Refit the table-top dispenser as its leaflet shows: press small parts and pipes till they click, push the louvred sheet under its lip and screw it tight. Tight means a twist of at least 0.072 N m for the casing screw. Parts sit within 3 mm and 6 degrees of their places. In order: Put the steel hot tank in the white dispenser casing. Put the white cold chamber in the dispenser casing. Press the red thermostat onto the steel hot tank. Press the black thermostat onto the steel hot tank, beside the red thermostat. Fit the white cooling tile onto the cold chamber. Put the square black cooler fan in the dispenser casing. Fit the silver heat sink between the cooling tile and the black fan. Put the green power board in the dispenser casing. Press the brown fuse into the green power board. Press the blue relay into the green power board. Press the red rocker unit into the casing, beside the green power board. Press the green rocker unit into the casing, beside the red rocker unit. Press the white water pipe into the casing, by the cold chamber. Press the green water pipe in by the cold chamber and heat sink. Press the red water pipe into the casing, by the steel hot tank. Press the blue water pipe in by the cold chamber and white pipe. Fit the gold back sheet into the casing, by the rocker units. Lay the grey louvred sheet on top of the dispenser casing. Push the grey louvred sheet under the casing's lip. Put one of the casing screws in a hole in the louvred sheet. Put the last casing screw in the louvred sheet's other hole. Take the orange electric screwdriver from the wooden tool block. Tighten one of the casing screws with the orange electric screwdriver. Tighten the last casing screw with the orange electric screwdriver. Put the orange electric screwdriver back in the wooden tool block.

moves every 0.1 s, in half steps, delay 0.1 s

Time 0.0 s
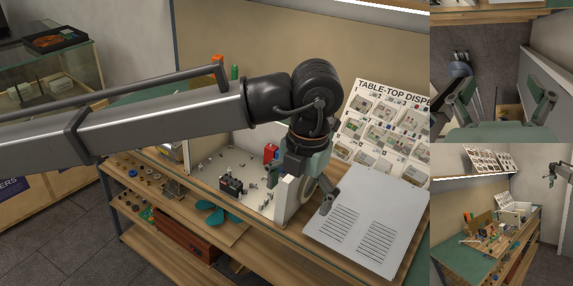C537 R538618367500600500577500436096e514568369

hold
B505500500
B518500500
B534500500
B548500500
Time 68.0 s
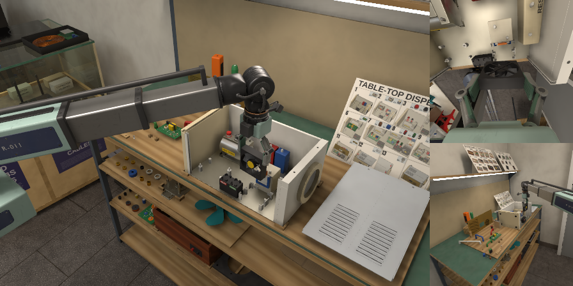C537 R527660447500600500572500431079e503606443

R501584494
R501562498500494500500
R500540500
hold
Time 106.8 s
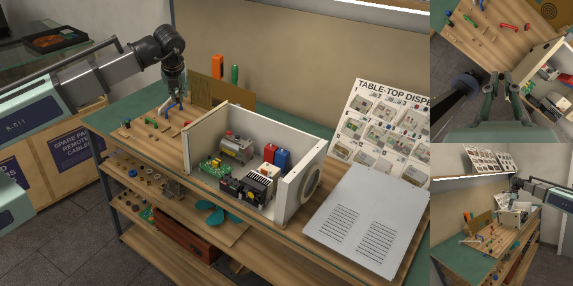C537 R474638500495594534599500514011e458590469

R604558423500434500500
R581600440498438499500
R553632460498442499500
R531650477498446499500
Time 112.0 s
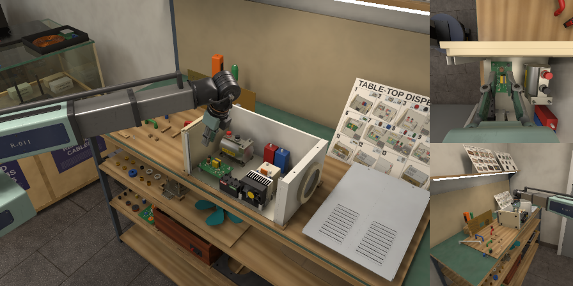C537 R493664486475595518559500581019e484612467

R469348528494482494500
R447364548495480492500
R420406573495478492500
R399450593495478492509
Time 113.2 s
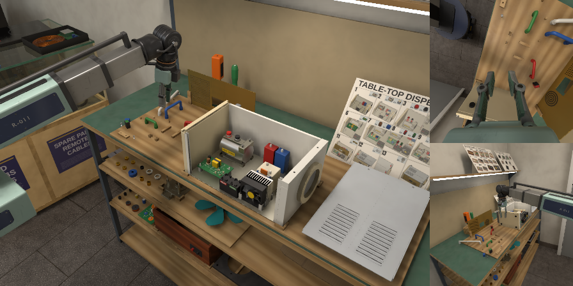C537 R453654523486599503527500596028e444601504

R392574600499478490500
R389572601499478490500
R390574599499478490500
R390574599499480490500
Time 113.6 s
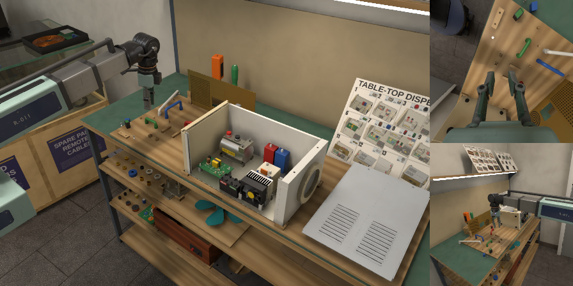C537 R435666540492600501515501599028e426611518

R392576600501480491500
R393576599500482493500
R401574592501484494500
R410570581500488496500
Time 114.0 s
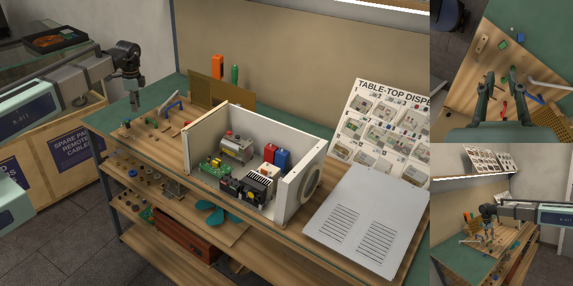C537 R415680558498600499503501600028e405623537

R429564567502490497500
R442556553502494497500
R462546535501496498500
R476538520
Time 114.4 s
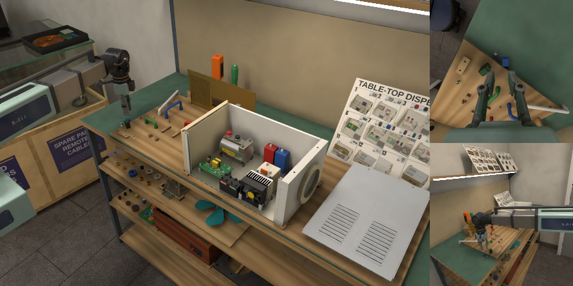C537 R405690567500600499498501600028e395632545

R489524510
hold
hold
R500500500
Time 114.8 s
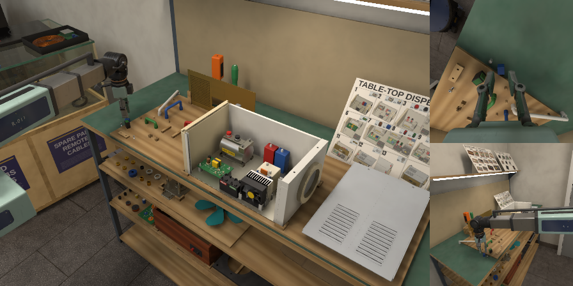C537 R404693569500600500498500600028e394634546

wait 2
R501514498500496500500
R499530497500494500500
R499540497
R499536497
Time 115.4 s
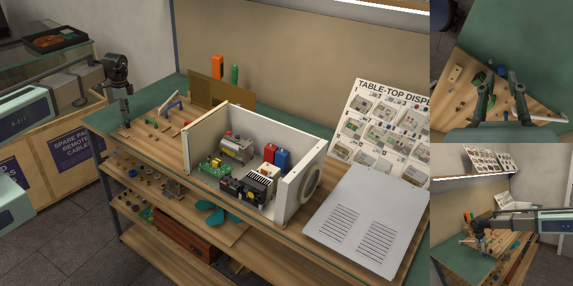C537 R404696568500600499496500600028e394637546

R500524500
hold
hold
hold
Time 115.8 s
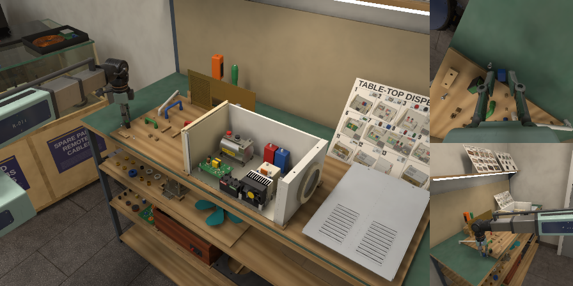C537 R404700568500600500495500600028e394640546

hold
R500500500500500500479
hold
hold
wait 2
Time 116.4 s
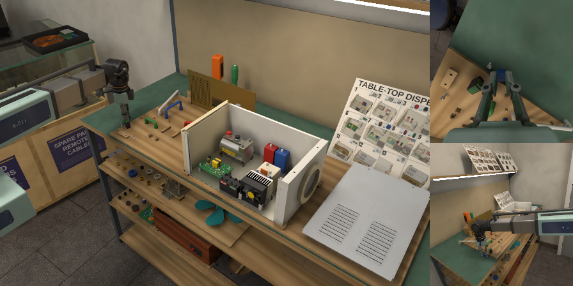C537 R404700568500600500495500600015e394640546

hold
R501490498
R501472498
R502446497
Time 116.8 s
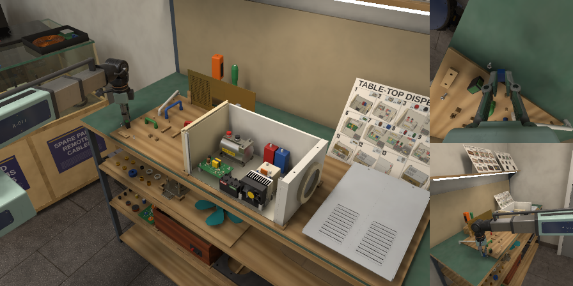C537 R404698568500600500495500600015e394639546

R506420494500504500500
R517400484500506500500
R532382470500510500500
R551378451500512500500
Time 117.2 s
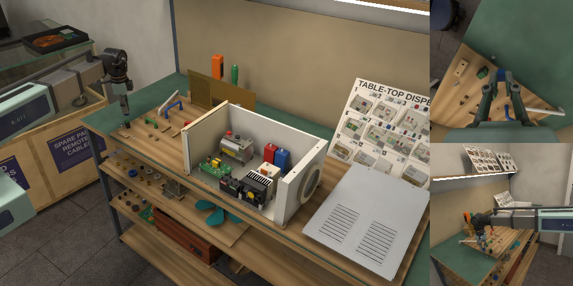C537 R406684566500600500498500600015e395626544

R571384431500514500500
R587398415500516500500
R600414402500518500500
R609430395500520500500
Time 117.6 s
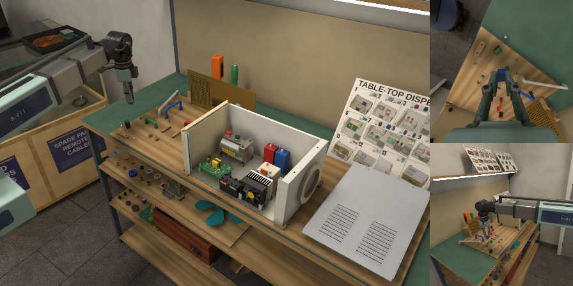C537 R416668556500600500505500600015e402614536

R613444391498520499500
R616454388498520499500
R617460386498522499500
R617462386500522500500
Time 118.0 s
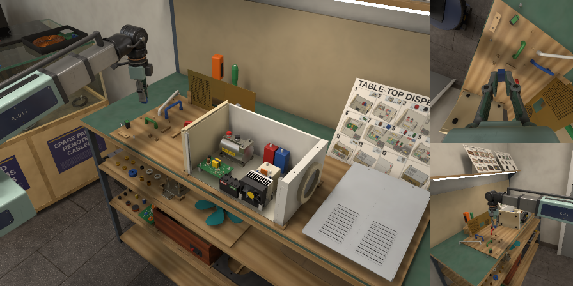C537 R435658539500600500516500599015e417605521

R617462386498524499500
R617462389498522499500
R618460387498524499500
R618460387498524499500
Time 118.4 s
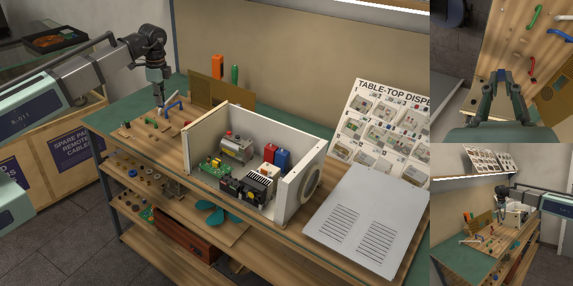C537 R456651518500600500530500595015e437599502

R617462386500524500500
R617464386498522499500
R617466386498522499500
R618478387498522499500
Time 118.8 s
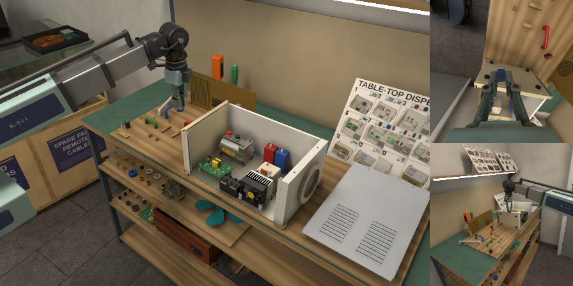C537 R475645500500600500542500591015e454593487

R618494387498522499500
R613526391500520500500
R603560401500520500500
R584598420500518500500
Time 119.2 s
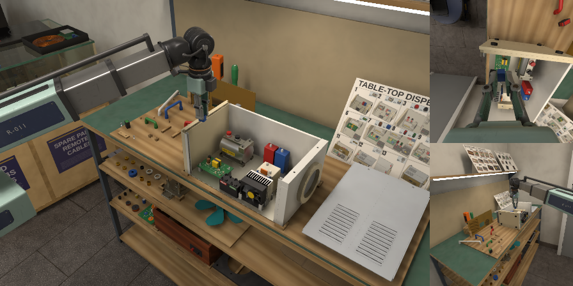C537 R493647482499600500553500585015e471595472

R562628442499516497500
R539642463499514497500
R521642478499514497500
R508628491498512499500
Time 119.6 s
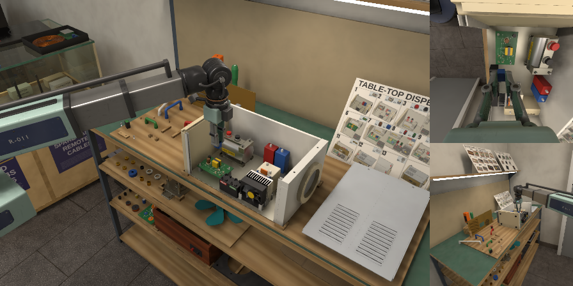C537 R502668474500600500560500580015e478613465

R502608497
R500584500500506500500
R500560500
R500540500
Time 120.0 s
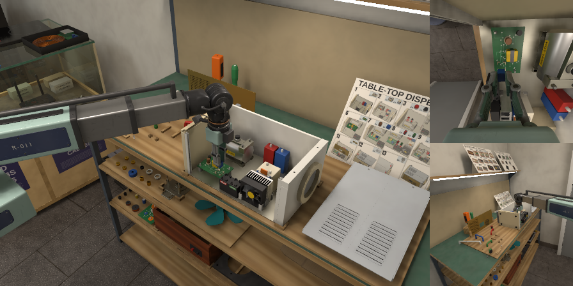C537 R502684474500600500563500577015e479627465

hold
hold
hold
hold
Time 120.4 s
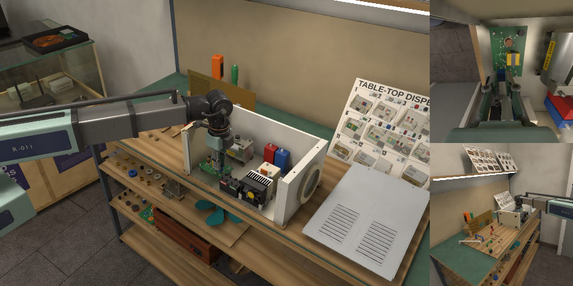C537 R502687474500600500564500577015e479629465

hold
R500502500
R498506499
R498510499
R498512499
R500512500
R500512500
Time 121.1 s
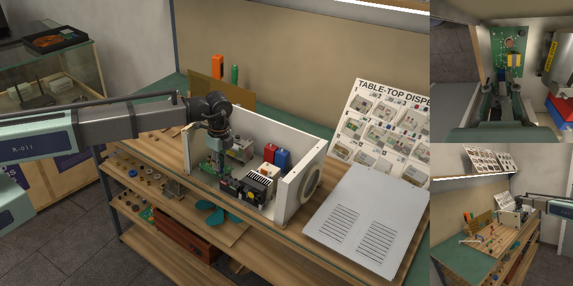C537 R502688473500600500564500577015e478630465

R500510500
R500508500
R500508500
R500508500
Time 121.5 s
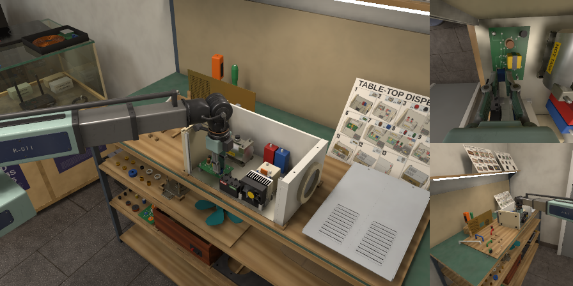C537 R502690473500600500564500577015e479632465

R500510500
R500512500
R500514500
R502516501
R502518501
R502520501
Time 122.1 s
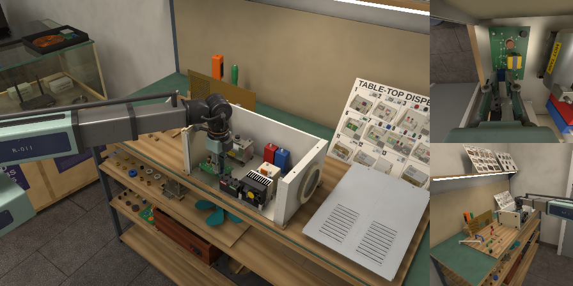C537 R502690473500600500564500577015e479632465

R500500500
hold
hold
hold
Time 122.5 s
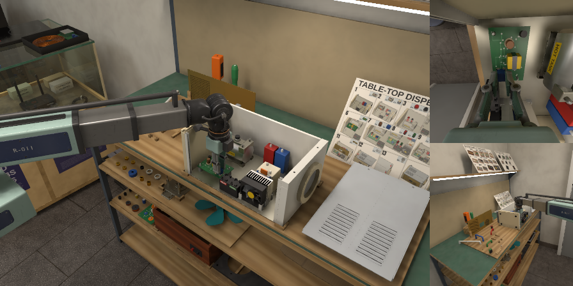C537 R502690473500600500564500577015e479632465

hold
hold
R500500500498500499510
R500500500498500499507
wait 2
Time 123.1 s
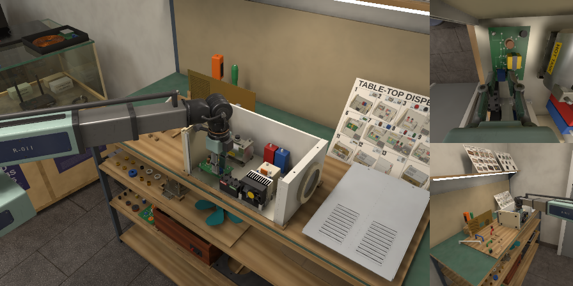C537 R502690473500600500564500577025e479632465

hold
hold
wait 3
R500482500
R500460500
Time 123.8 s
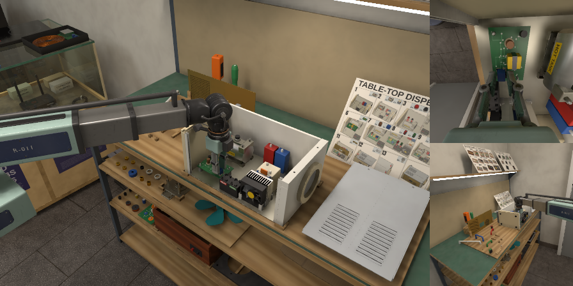C537 R502690473500600500564500577022e478631465

R499430502500504500500
R500410504501510498500
R500386512499516497500
R500368523498520496500
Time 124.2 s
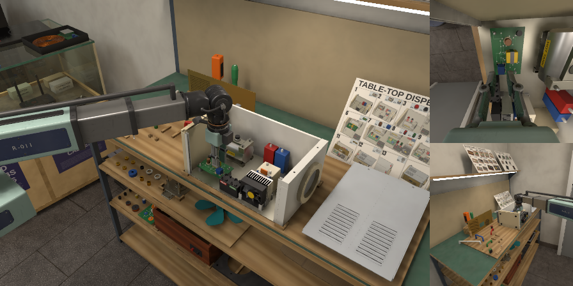C537 R502679474500600500566500575022e478620466

R498360546495524497500
R498362569495528497500
R498380599495532497500
R498400623495534497520
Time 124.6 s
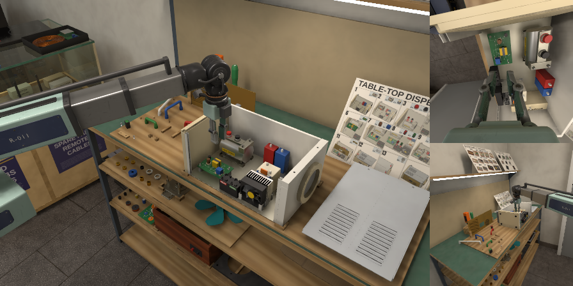C537 R502657481502600497575500566022e477601475

R497430643495536497500
R495454654493536496500
R494476663493538496500
R493492665493538496500
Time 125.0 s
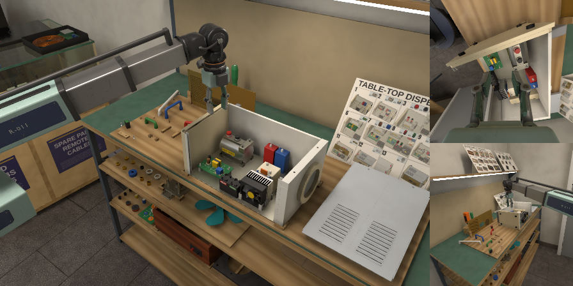C537 R501645504504600493587500549042e478593499

R494512663495538497500
R493530660494538499500
R494554651494536499500
R494576640494536499500
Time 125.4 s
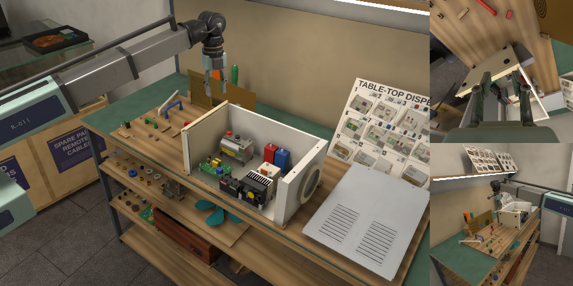C537 R500647530503599489596500530042e479596525

R495606616494534499500
R496626591496532500500
R496634563496526500500
R499630539498522499500
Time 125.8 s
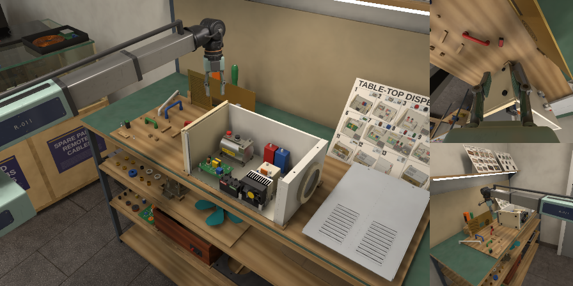C537 R499664549501599484599500511042e480612542

R499614521498516499500
R499596509498512499500
R501572503500508500500
R500550500
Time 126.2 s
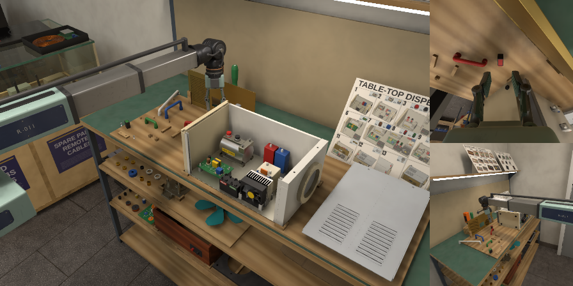C537 R499682553500598483600500502042e480627546

R500528500500502500500
hold
hold
hold
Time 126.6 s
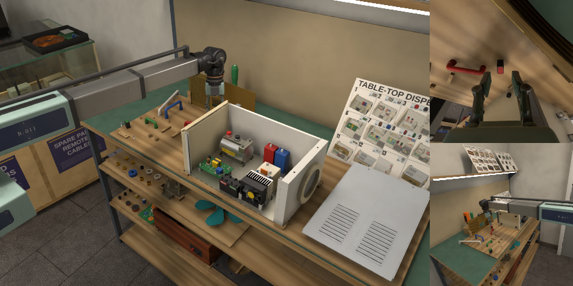C537 R499687553500598483600500500042e481630546

hold
R498522496500502500500
R496542495500504500500
R496556495
R498550499500504500500
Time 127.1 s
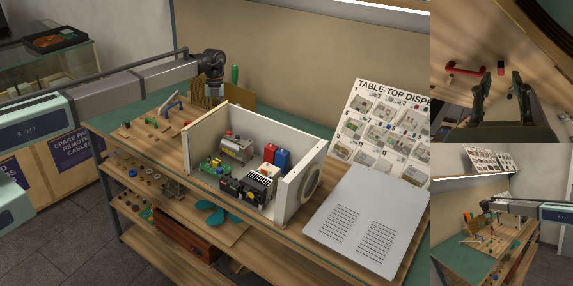C537 R499690552500598483600500500042e480633545

R500534500
hold
hold
hold
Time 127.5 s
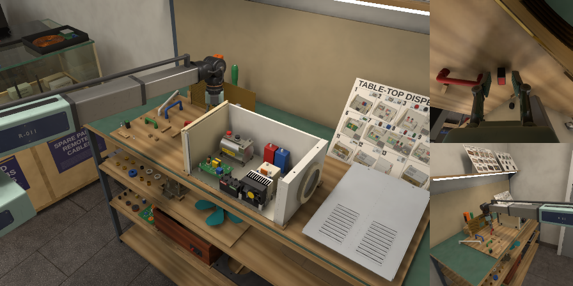C537 R499697552500598482600500498042e480639545

hold
R500500500500500500465
hold
hold
hold
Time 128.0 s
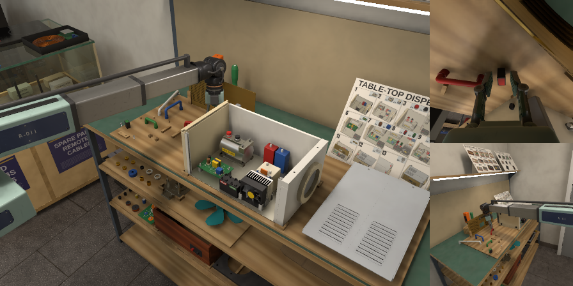C537 R499697552500598483600500498016e480639545

hold
hold
R500488500
R500470500
R500444500500502500500
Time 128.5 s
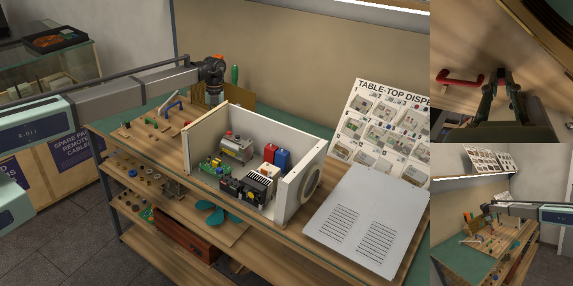C537 R499696552500598483600500498015e480637545

R500418500500504500500
R500392500500508500500
R500368500500512500500
R499350495500514500500
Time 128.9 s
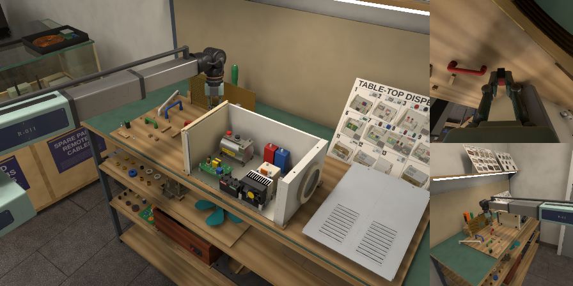C537 R499685552499598483600500496015e480628545

R501340487500518500500
R503340469500520500500
R506346445500522500500
R508368414499524502500
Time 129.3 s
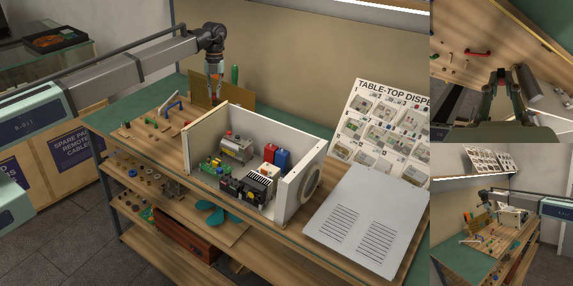C537 R499657549498599483599500485015e482601541

R511396382499524502500
R515436357499526502500
R517472342500526500500
R517500334500526500500
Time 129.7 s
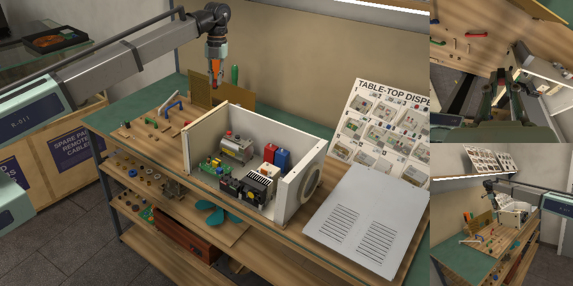C537 R501641531495599484596500472015e484589522

R517520334498526499500
R517530334498526499500
R517536334498526499500
R516544336500526500500
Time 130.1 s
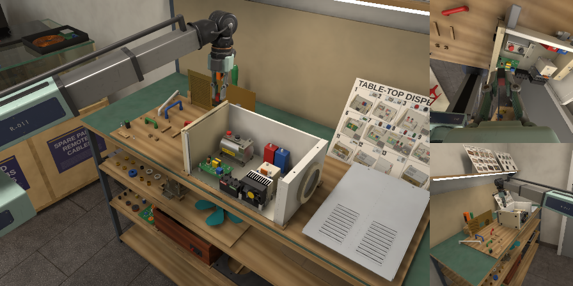C537 R504643504493599485591500458015e486592497

R517552339500524500500
R515568350500524500500
R515586361497522501500
R512604381497520501500
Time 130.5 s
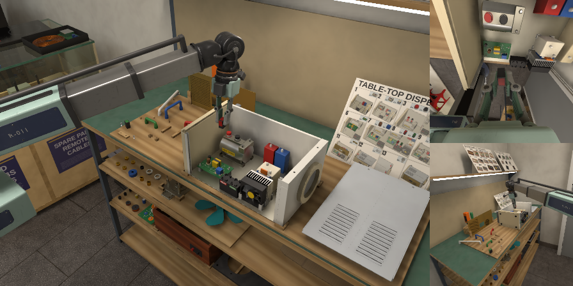C537 R506652478491599486584501446015e489602474

R511614406498516499500
R506612433500512500500
R503602460500510500500
R501582479
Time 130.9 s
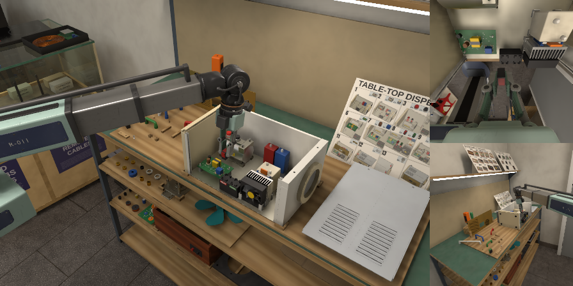C537 R508668464489598486579500439015e490614464

R501562491
R500540496
hold
R500508500
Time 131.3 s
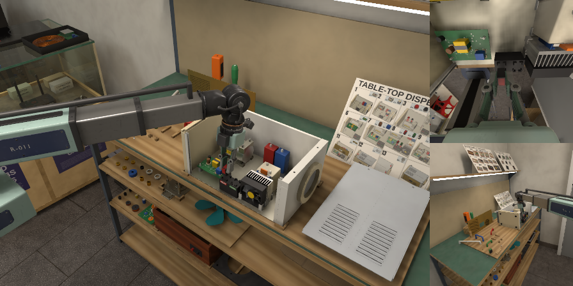C537 R508680461489598487577500437015e490624462

hold
hold
hold
R500504500
R500506500500502500500
